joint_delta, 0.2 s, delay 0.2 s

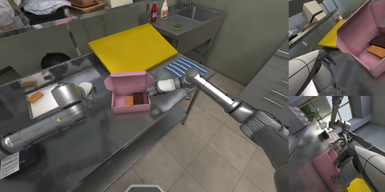R joints 40 37 -38 89 114 -56 -88, 631 -43 919, 23 58 -78, -32 81 50, 29, tips 15 28 134, 26 73 135, 7 73 136, -10 44 71. L joints 21 54 -41 132 13 -83 62, 565 273 961, 15 7 -99, -99 -2 -16, 57, tips 10 0 133, 16 -101 135, 7 -47 80, -11 -44 71. Torso joints 783. Base. Head 0 49. Camera 132 1 1479, 66 0 -75, 0 -100 0

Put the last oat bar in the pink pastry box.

R500499496499495502501498t500500500i500495499m500500500r500500500 L453618566423603671392501t500500500i500500500m500500500r500500500 B500500500 E501500
